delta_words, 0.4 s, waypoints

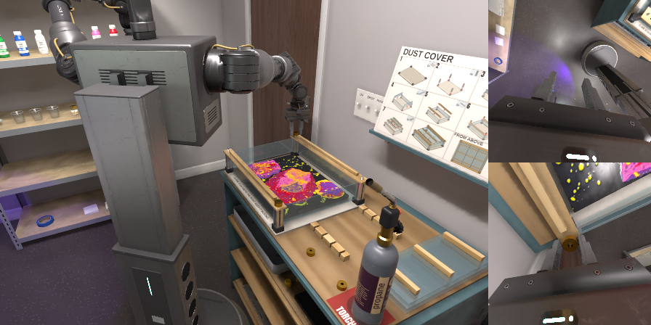R 236 614 1415, 0 100 0, -98 0 -18, 33. L -459 284 1371, 0 100 0, 62 0 -79, 50. Base. Camera 1588, -2 48 88, 100 3 0

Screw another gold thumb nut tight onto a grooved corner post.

R left 1 up 10 ccw 53 L right 0 B500500500
